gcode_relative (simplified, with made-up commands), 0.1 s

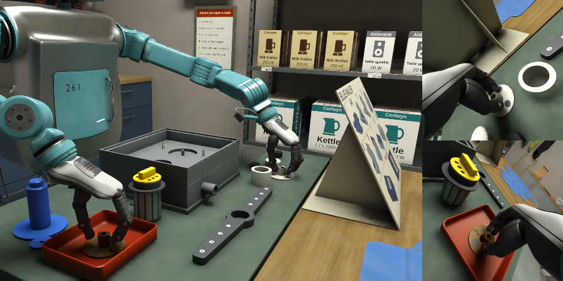R 522 -330 33, 0 0 -100, 94 35 0, 29, tips 15 25 124, 23 69 125, 6 69 125. L 677 185 23, 0 0 -100, -100 0 0, 22, tips 16 -29 125, 24 -66 125, 7 -66 125. Base. Camera 932 -725 348, -45 85 -26, 88 47 3

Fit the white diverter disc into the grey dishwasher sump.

T1 G91 G1 X-2.2 Y-0.5 Z14.7 A0.0 B0.0 C0.0 S45.9
T1 M100 (thumb) 0.0 -4.0 0.0
T1 M100 (index) 0.0 5.0 0.0
T1 M100 (middle) 0.0 5.1 0.0
T2 G91 G1 X0.0 Y0.0 Z0.0 A0.0 B0.0 C0.0 S13.7
T2 M100 (thumb) 0.0 -1.9 0.0
T2 M100 (index) 0.0 2.9 0.1
T2 M100 (middle) 0.0 2.0 0.0
